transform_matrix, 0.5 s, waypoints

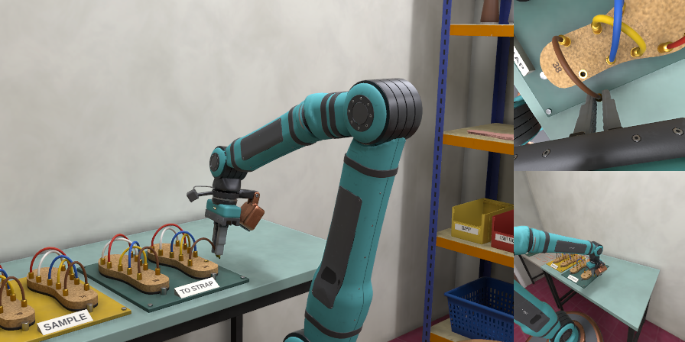R 415 28 55, -1 18 -98, 98 -18 -4, 10. Camera -980 1003 627, 77 -61 -21, -62 -79 1
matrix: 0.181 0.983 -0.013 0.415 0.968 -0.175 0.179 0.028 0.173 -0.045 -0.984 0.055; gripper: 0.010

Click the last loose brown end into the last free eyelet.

matrix: 0.011 1.000 -0.010 0.404 0.817 -0.003 0.576 0.064 0.576 -0.014 -0.817 0.073; gripper: 0.000
